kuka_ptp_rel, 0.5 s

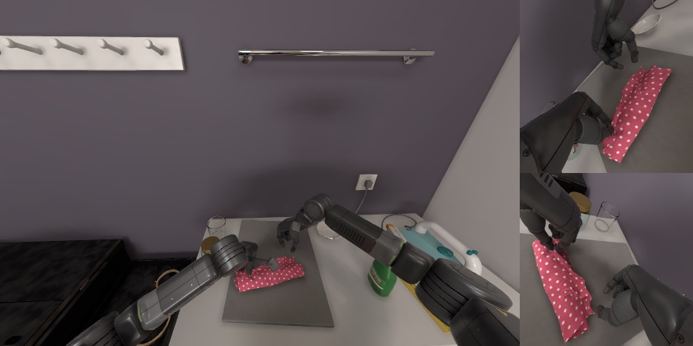R joints 69 27 -68 77 74 -68 -3, 552 -81 290, -15 -6 -99, 65 75 -14, 13, tips 15 27 124, 15 67 125, 7 44 74, -10 40 66, -21 39 60. L joints 42 22 -52 111 21 -90 46, 469 51 275, 0 0 -100, -98 20 0, 0, tips 15 -39 125, 16 -53 126, 7 -44 71, -10 -40 63, -21 -39 56. Torso joints 327. Base. Camera 95 3 822, 89 4 -45, 4 -100 0

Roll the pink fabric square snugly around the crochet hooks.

R: GRIP(13.2)
L: PTP_REL {A1 0.02, A2 6.55, A3 1.54, A4 -1.61, A5 12.34, A6 16.41, A7 -18.38}
L: GRIP(0.4)
L: SET_middle({middle_x 0.0, middle_y -0.1, middle_z -4.0})
L: SET_ring({ring_x 0.2, ring_y -0.8, ring_z -3.9})
L: SET_little({little_x -0.7, little_y -0.2, little_z -3.2})
